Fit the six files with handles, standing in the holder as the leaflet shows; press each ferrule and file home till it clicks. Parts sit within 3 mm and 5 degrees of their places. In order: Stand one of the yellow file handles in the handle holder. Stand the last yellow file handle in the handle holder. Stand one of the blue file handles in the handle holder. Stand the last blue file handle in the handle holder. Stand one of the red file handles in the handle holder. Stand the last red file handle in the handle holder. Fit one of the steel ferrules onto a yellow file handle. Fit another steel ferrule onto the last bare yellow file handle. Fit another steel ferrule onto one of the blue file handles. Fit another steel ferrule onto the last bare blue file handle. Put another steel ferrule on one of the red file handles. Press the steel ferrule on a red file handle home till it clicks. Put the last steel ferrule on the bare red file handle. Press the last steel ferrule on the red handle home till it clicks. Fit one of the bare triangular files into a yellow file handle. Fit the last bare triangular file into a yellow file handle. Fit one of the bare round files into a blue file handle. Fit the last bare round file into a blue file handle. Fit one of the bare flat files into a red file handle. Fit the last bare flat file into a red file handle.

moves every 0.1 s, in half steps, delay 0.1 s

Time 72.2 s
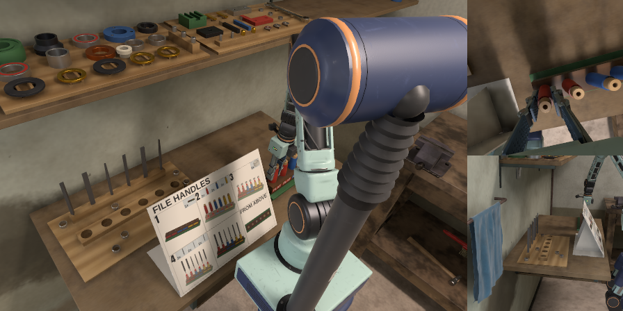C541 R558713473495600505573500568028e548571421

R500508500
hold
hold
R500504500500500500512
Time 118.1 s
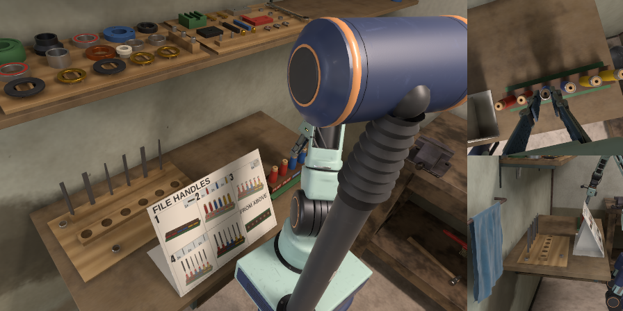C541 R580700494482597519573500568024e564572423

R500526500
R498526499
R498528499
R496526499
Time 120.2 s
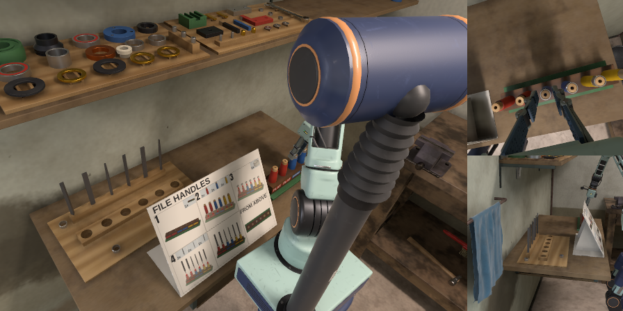C541 R580702494482596519573500568038e565573425

R485488512
R468476519499500497500
R442468515
R419466503497502497500
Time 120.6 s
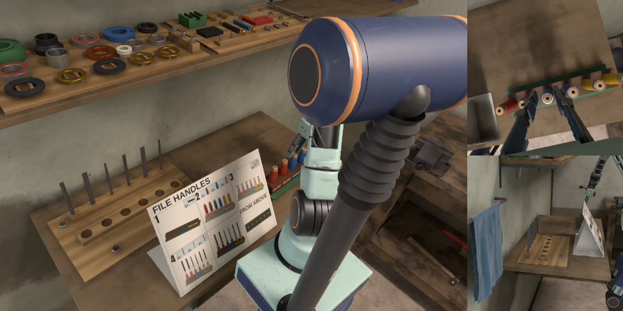C541 R577699496483597519573500568038e562572424

R408472484495502496500
R404480471493502496500
R406486460494502494500
R406490454494502494500
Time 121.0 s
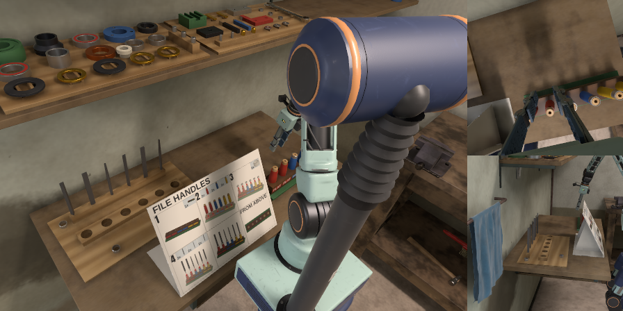C541 R557693494485598516574500567038e551568417

R409498449493502496500e451488463
R413504444493502496500
R414508440495502496500
R421506445496500499500
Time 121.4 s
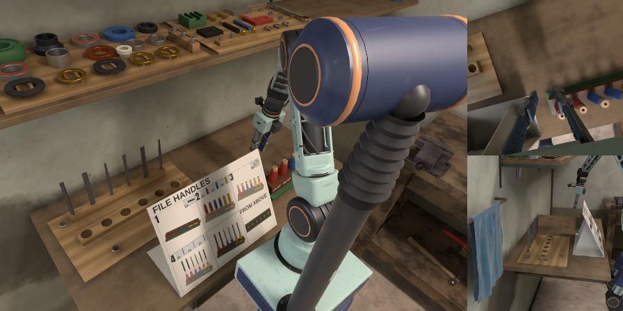C541 R537692482490599511575500566038e540565408

R435506455
R457504471498500499500
R475502486
hold
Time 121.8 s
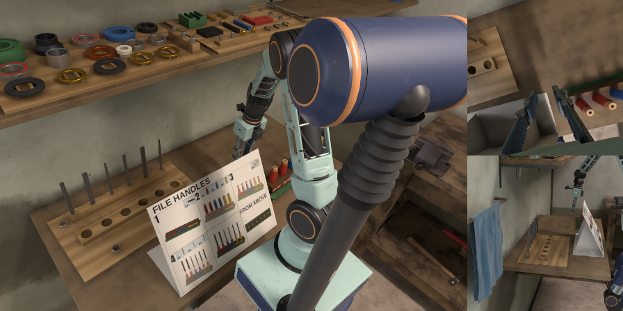C541 R523694472492599510575500566038e536563402

hold
hold
hold
B500504501
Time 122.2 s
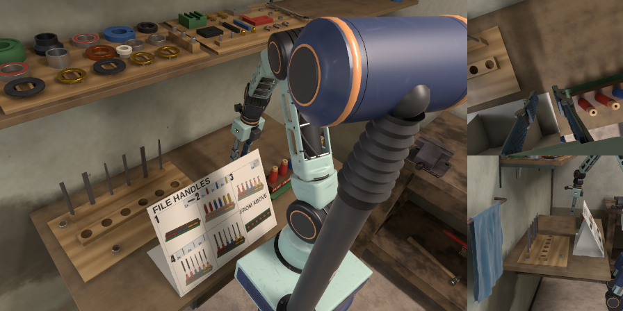C541 R521694472491599510575500566038e535563402

B500510503
B500516506
B499522508
B499527509
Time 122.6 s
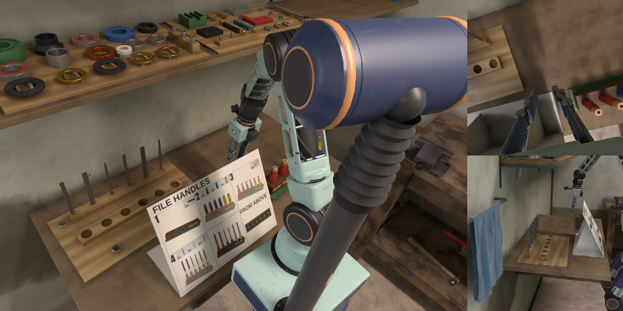C541 R517694469491599509575500566038e532563399

B499531510
B500533511
B500534512
B499533512
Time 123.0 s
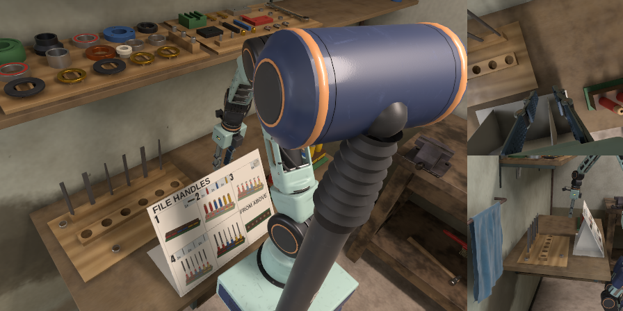C541 R504694459491599509573500569038e521563390

B499530511
B499528509
R500500500 B500523508
B500517506
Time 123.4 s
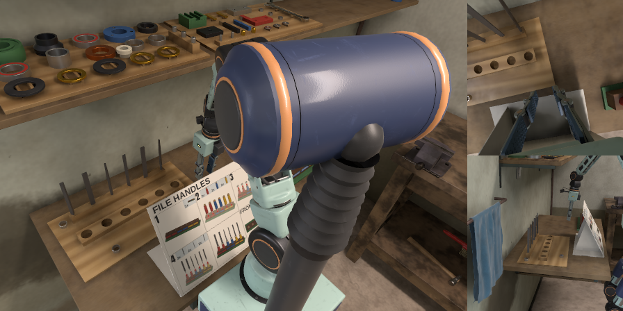C541 R490694449491599509570500571038e509563380

B500511504
B500505501
hold
hold
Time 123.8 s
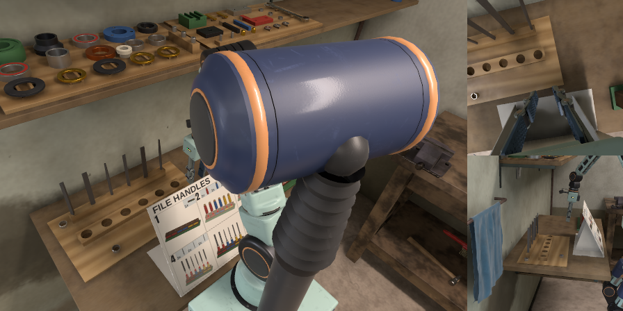C541 R484694444491599509569500572038e504563376

hold
hold
R482502486
R461504470
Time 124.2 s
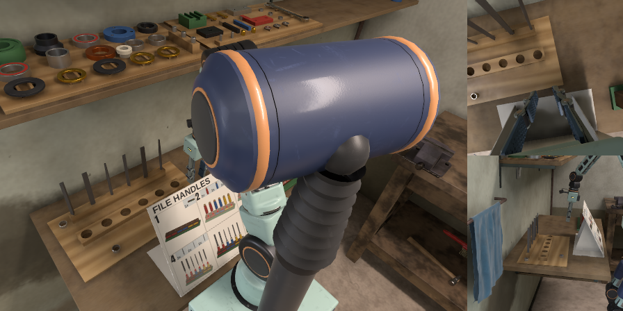C541 R484694445490599509570500572038e504563376

R439506454499500497500
R422508443
R416510436497502497500
R417512434495502496500
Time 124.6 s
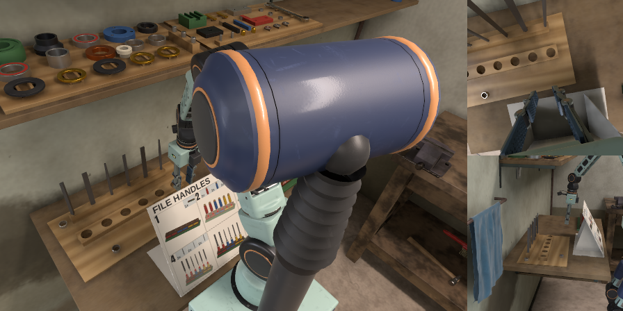C541 R472695435491599508570500572038e500563371

R418514432493502495500
R416514431493502495500
R418516432495502496500
R419520430495502496500e448522469
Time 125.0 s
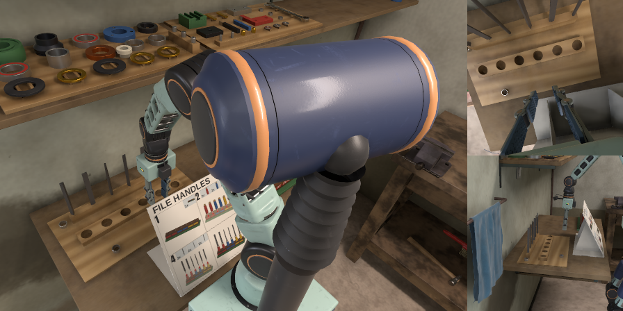C541 R453698420496600504571500570038e491566365

R421526431495502496500
R421532431495500496500
R429542437496500498500
R440554442
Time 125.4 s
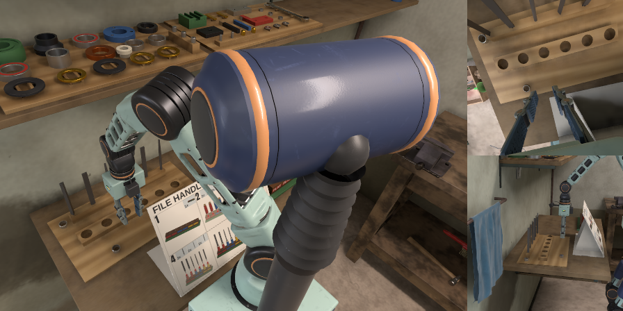C541 R435704404500600501572499570038e479571359

R462558462
R480552481499500502500
R492534492
R500514500
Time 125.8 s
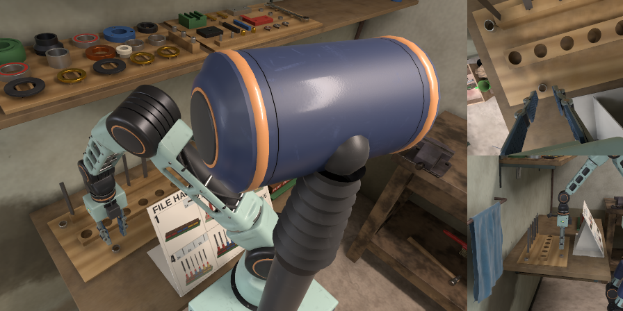C541 R426716395500600500572500570038e469579357

R503504499
hold
hold
hold
hold
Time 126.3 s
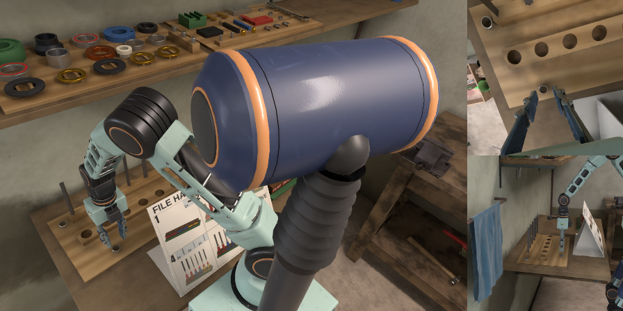C541 R426718395500600500572500570038e469580358

R497518497
R494536493
R495540496
R499534497
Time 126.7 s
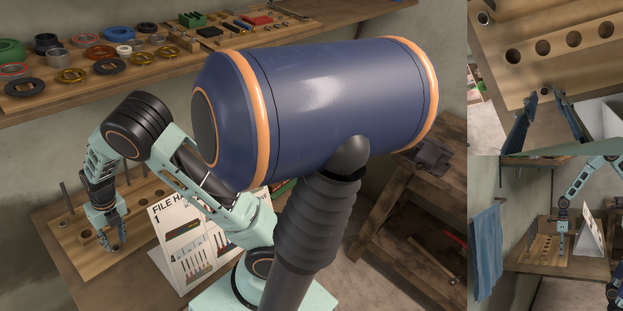C541 R425723394500600500572500570038e467582358

R499524497500500500500
R499514497500500500462
R500508500
hold
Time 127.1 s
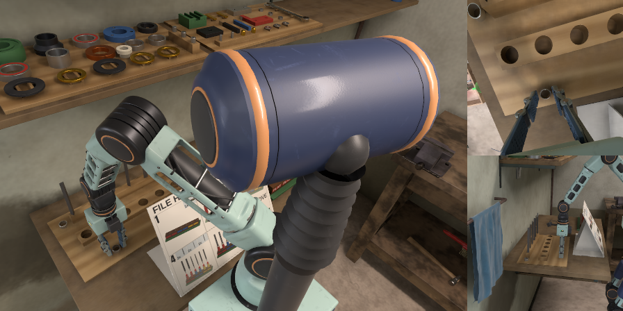C541 R425727393500600500572500569031e464586360

R500502500
hold
hold
R501480503
